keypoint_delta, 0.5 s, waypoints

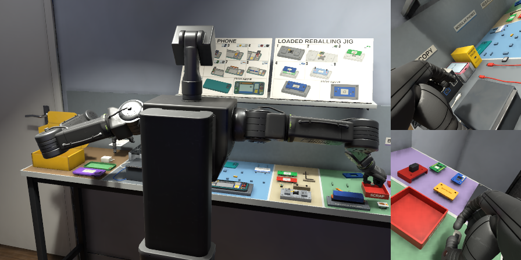R 718 593 1321, 6 93 37, 99 0 -16, 5, tips 15 26 90, 16 50 91, 5 36 57, -9 34 51, -18 34 46. L -328 495 1536, 33 94 6, -71 29 -65, 81, tips 13 10 103, 18 -89 104, 3 -89 105, -11 -90 102, -24 -88 86. Base. Camera 667, 0 26 96, 100 0 0

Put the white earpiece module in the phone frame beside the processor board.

R498499500505499499496499500t500503499i501498499m500500500r500500500l500500500 L498500500501501500500501500 B502477500
